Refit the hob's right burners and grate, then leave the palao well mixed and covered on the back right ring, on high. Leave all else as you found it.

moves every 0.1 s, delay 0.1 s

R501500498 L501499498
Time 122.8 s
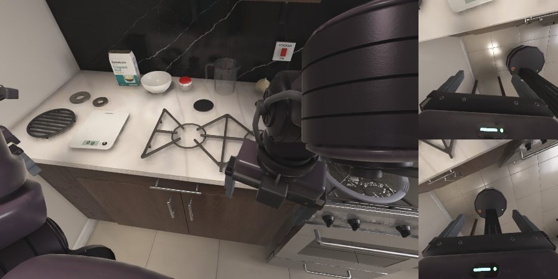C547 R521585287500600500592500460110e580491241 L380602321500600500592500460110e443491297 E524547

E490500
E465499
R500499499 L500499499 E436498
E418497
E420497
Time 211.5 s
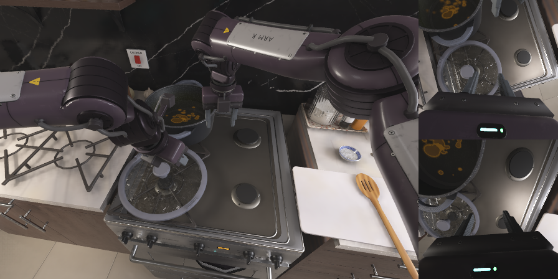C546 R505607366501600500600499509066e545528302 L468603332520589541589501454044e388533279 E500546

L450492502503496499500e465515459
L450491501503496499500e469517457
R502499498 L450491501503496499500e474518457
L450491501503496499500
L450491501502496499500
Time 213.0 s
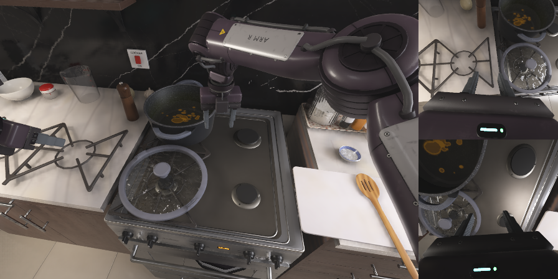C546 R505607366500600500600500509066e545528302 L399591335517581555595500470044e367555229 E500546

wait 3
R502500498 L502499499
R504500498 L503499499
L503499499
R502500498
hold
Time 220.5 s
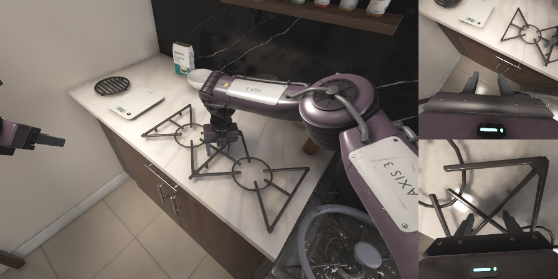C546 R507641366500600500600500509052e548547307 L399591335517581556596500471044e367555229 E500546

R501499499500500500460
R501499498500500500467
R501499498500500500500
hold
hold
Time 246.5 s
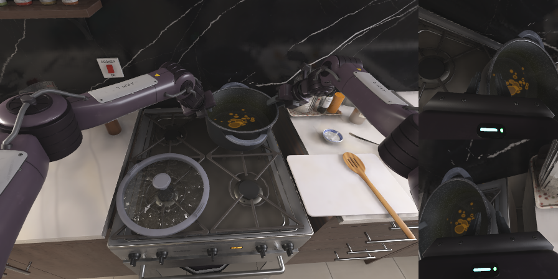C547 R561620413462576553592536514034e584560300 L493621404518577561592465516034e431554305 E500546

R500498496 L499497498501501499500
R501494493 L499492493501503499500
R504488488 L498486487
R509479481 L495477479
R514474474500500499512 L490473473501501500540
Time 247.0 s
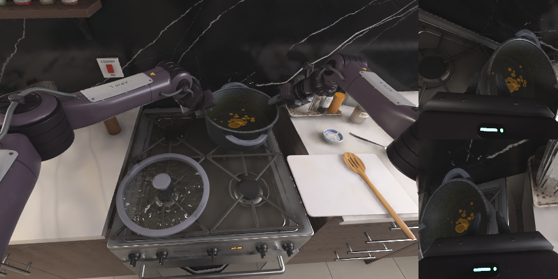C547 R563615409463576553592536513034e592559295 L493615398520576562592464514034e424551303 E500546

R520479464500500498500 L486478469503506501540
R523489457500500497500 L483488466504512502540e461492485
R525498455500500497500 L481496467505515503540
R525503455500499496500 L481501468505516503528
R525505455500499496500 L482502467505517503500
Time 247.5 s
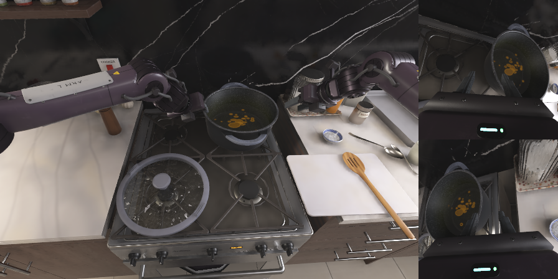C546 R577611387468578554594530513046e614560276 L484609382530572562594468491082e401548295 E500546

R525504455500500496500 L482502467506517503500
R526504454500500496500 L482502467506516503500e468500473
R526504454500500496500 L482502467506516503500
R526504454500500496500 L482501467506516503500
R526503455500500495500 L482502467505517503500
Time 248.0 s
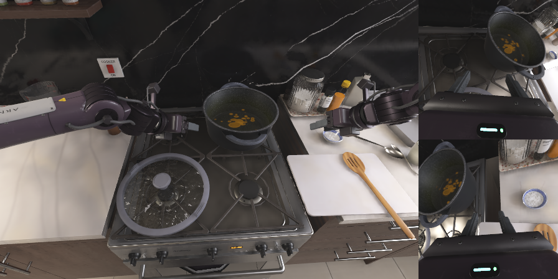C546 R592613363474580555597522513046e626557251 L474611364545567559588477458082e383549279 E500546

R525503455500499495500 L481502468506517503500
R525504455500499496500 L481502467506516503500
R526504455500500496500 L482502467506516503500
R526504455500500496500e499487458 L482502467506516504500
R526504455500500496500e496488456 L482502467506517504500
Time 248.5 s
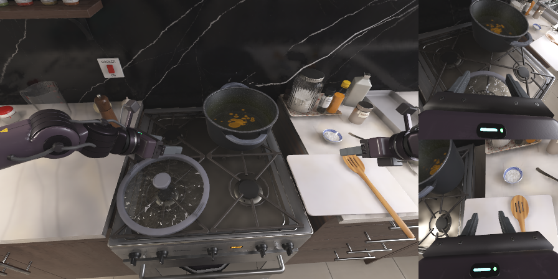C546 R606615340481581555598514513046e629549226 L466612348557565551573488433082e371552259 E500546

R526503456501500495500e492487458 L482503467505517503500
R527504455500500495500e489485460 L483508468505516503500
R526504455500500496500e486486462 L484515472505514503500
R526503455500500496500e484488462 L488525479503508502500
R526505455500500496500e483490465 L492529487
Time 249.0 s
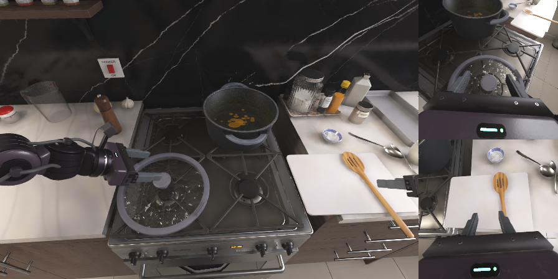C546 R621617316487582555599506513046e622541202 L457617332566564540552500414082e367554244 E500546

R526510458501500496500 L495524493
R522517462500500496500 L498516497
R515525473 L500508499500500500500
R509530485500500499500
R504524493
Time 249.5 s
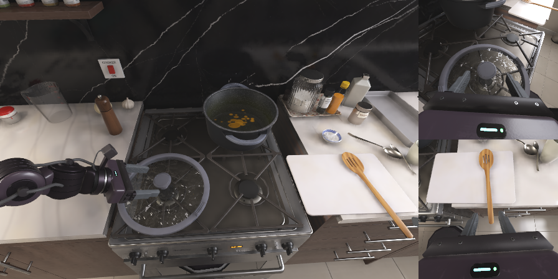C546 R632628298492583556599500513046e616539193 L455627329566564539551500414082e368555245 E500546

R501515497
R500506498
R499501499
R499499499
hold
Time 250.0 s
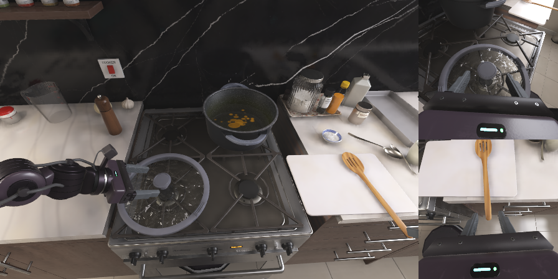C546 R633634296493583556599500513046e617540194 L455627329566564539551500414082e367555245 E500546

hold
hold
hold
R498499499 L498500499
R498499500 L497500499
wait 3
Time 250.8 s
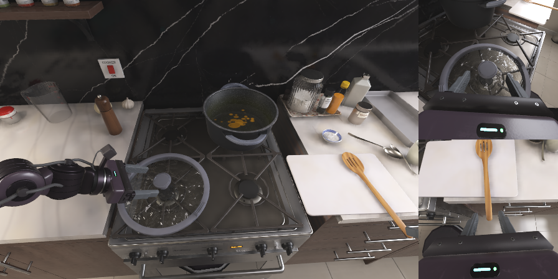C546 R633634297493583556599500513046e617540194 L455628329566564539551500414082e367555244 E500546

R499503501
R498507504
R498512508
R498515510
R498516510
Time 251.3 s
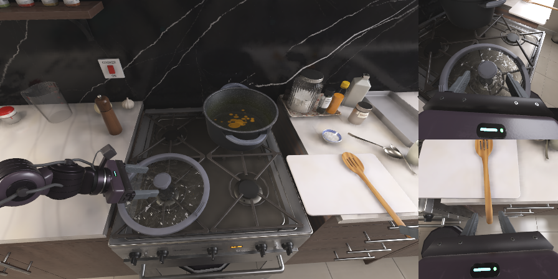C546 R632639300493583556599500513046e620542199 L455628329566564539551500414082e367555244 E500546

R498515510
R498512508 L499499499
R499509505
hold
hold
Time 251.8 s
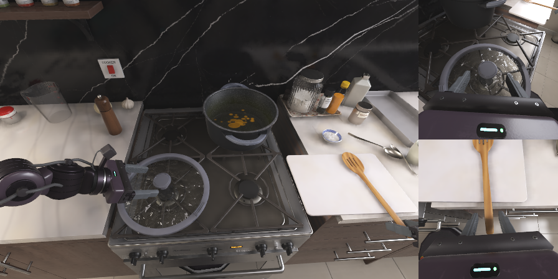C546 R632645304493583556599500513046e623544204 L455627329566564539551500414082e367555244 E500546

R499499499500500500460
R499499499500500500460
R499499499500500500460
hold
R500499499500500500460
R500499499500500500470
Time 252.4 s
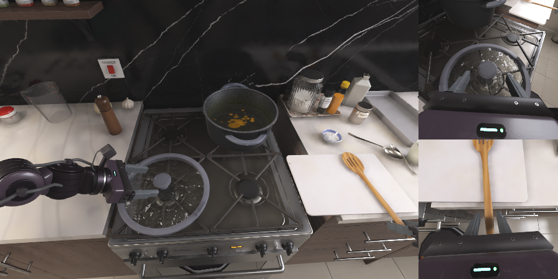C546 R631645304492583556599500513022e623544204 L455627329566564539551500414082e367555244 E500546

hold
hold
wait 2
R499493499e498503495
R499485500501499499500e497500494
R501474503503495493500e495495491
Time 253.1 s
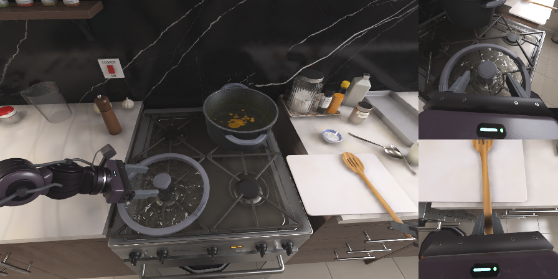C546 R632642304493583556599499514015e622544202 L455627329566564539551500414082e367555244 E500546

R503466507505490487500e494493490
R502462513506485482500e495494491
R499459520507482479500
R494460529508482478500
R488462535508482477500
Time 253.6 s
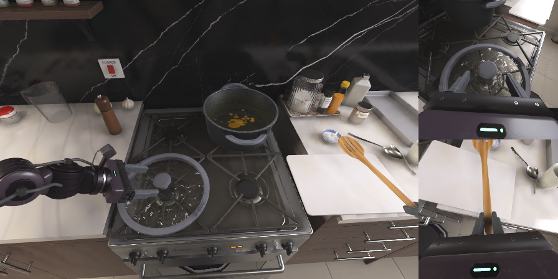C546 R632624312502577563588468536015e620541200 L455627329566564539551500414082e367555244 E500546

R485463538508482477500
R485463538508482478500
R484462537508481478500
R485462537509482478500
R485462537509482479500e508508519
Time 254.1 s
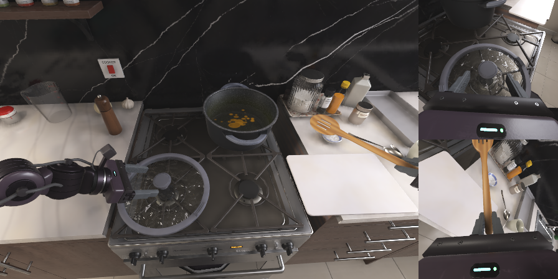C546 R623601336508563577543428554015e624542208 L455627329566564539551500414082e367555244 E500546

R484462537508482478500e509512523
R482462537508482478500
R479463537508482478500
R474467535508483479500
R470469534508483480500
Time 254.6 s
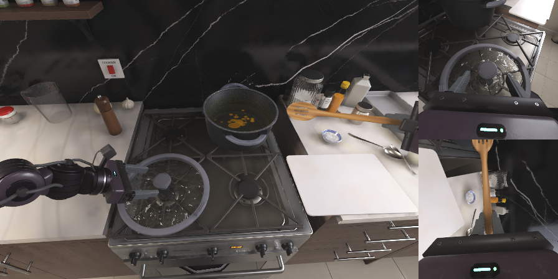C546 R612582357502549587490413549015e628548222 L455628329566564539551500414082e367555244 E500546

R465472532507483481500
R462474530507484481500
R460476529507485481500
R460477529507485481500
R460477529507484481500
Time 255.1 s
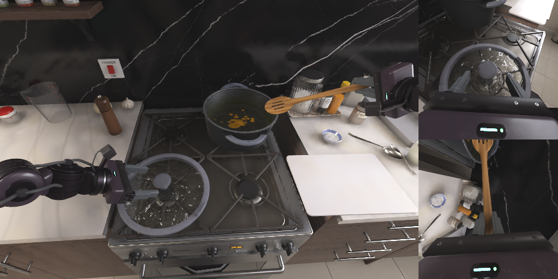C546 R594570373492540591450419530015e629554242 L455628329566564539551500414082e367555244 E500546

R459477529507484482500
R459477528507484482500
R459477528507484481500
R462479526507486482500
R467482522506487485500
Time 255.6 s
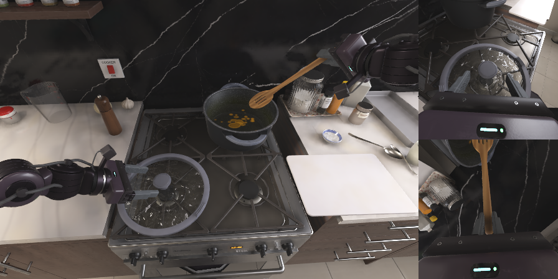C546 R571557390476534591419442500015e622557265 L455628329566564539551500414082e367555243 E500546

R476487515504491489500
R486491508503495494500
R494495502502497498500
hold
R501499498500500500500
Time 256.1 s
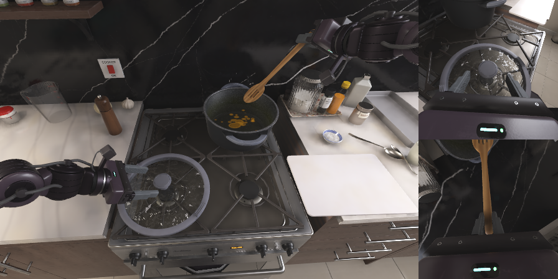C546 R562553396470532590412455486015e618556272 L455628329566564539551500414082e368555243 E500546

hold
hold
R496504500501498498500
R492509502502496495500
R486517508503493491500
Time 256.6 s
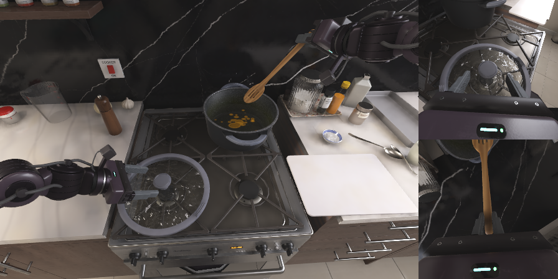C546 R560555397468533589411459483015e618557273 L455628329566564539551500414082e367555243 E500546

R478525515504490488500
R468531523505488486500
R458533528505488486500
R445532524505489487500e469505533
R437529513505490488500e468502531
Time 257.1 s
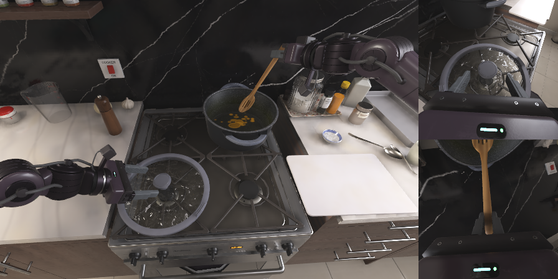C546 R540572409458535584409484461015e606560286 L455628329566564539551500414082e367555243 E500546

R442522494503494492500e478506519
R454516476
R474509459
R493506450
R515502451
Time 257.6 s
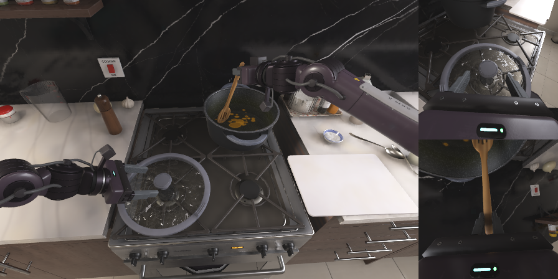C546 R520580395456536583410492456015e606563286 L455627328566564539551500414082e368555242 E500546

R532500458
R545499472
R552499487
R553500506
R548499523
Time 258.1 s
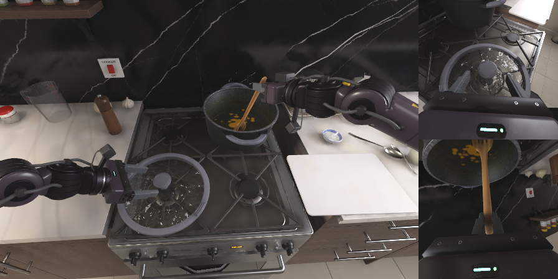C546 R540581383456536582411491456015e620561268 L455627329566564539551500414082e367555243 E500546

R536499537
R521499547e483500528
R502498551e474499538
R485498548e467499542
R468498538
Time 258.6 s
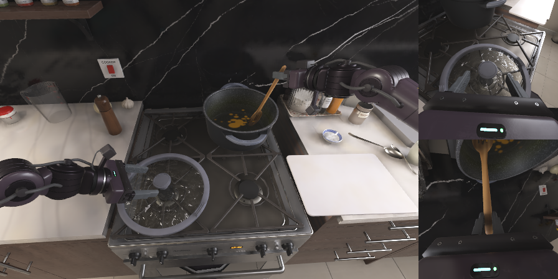C546 R550581410455536582411491456015e610561282 L455627329566564539551500414082e367555243 E500546

R456497527
R449498509
R447498492
R453498474
R464498460
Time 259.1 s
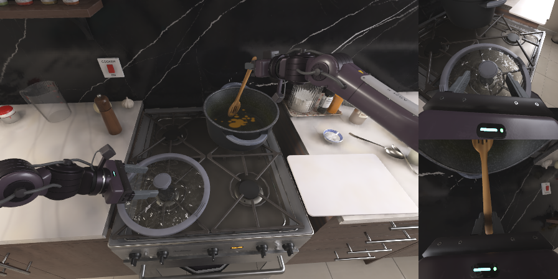C546 R526580414456536582411492456015e599562292 L455627328566564539551500414082e368555242 E500546

R481499450
R498499446
R517500450
R532500457
R545500471500499500500
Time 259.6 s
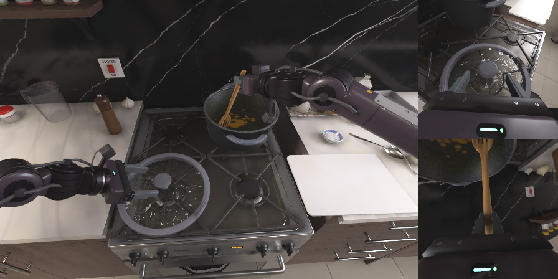C546 R524580388456536583410492456015e614563278 L455627329566564539551500414082e368555243 E500546

R552500487
R553499507
R548499523
R535500537e493497513
R521499547
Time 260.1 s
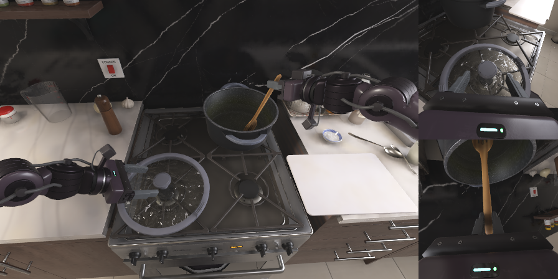C546 R550581390456536582411491456015e619561270 L455627329566564539551500414082e367555244 E500546

R503498551
R485499548
R467499539
R456498527
R449498509
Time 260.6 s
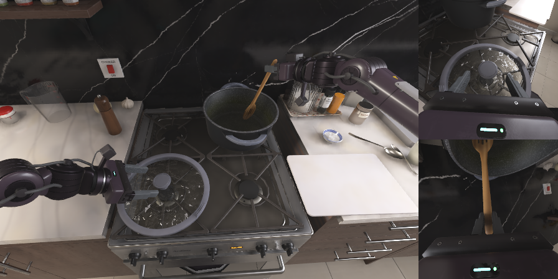C546 R543581415455536582411491455015e602561289 L455627328566564539551500414082e367555242 E500546

R447497492
R453498474
R464498460
R481499450
R495500449
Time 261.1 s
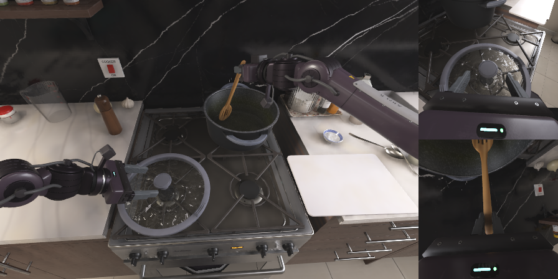C546 R519581401456536583411492456015e603564289 L455627328566564539551500414082e368555242 E500546

R501499468
R502499489
hold
R500500501
hold
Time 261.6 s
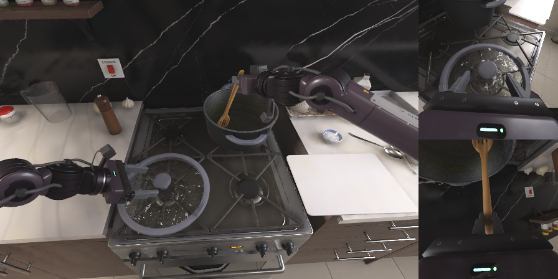C546 R519581393456536582411492456015e606564285 L455627329566564539551500414082e368555243 E500546

hold
R502498497
hold
R502499498
hold
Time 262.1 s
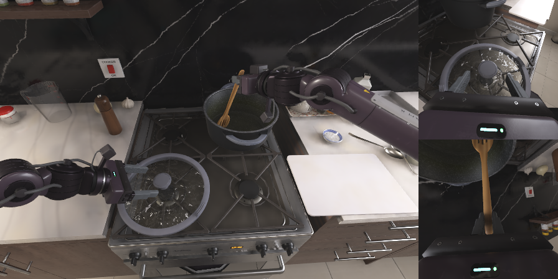C546 R519580393456536582411492456015e607564285 L455627329566564539551500414082e368555243 E500546

hold
hold
R516499481e515496485
R533499465e529494467
R546498469e530494461
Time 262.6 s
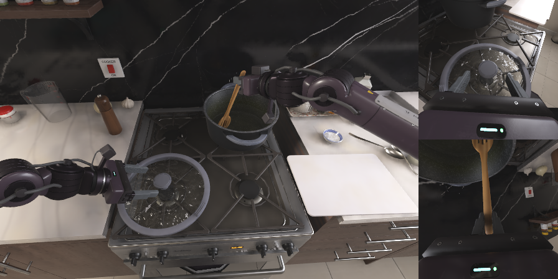C546 R524580388456536582411492456015e614562277 L455627328566564539551500414082e368555242 E500546

R552498484
R552500506
R547501524
R535500539
R521499547
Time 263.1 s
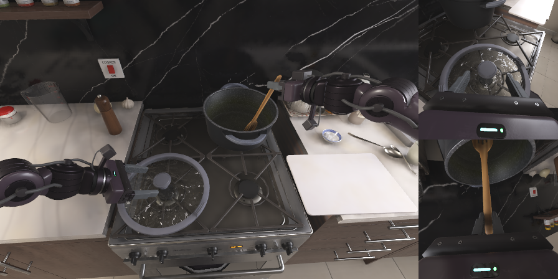C546 R550581390456536582411491456015e619561270 L455627329566564539551500414082e367555244 E500546

R502498550
R485498548
R468497539
R455498526
R448498509
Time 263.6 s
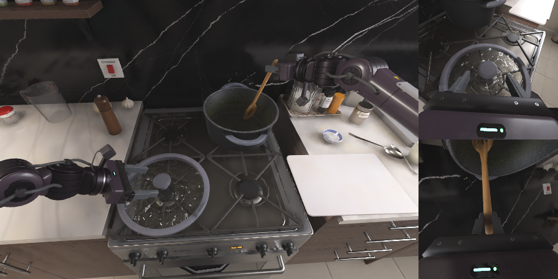C546 R541581416455536582411491455015e602562289 L455627328566564539551500414082e367555242 E500546

R447499492
R453498474e495500504
R464499460e506502495
R481498450e516505486
R498499446e524502478
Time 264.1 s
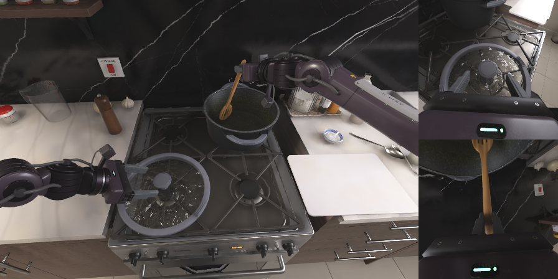C546 R519580401456536583411492456015e603563288 L455627328566564539551500414082e368555242 E500546

R517500450
R532500457
R544500471
R552499487
R553500507
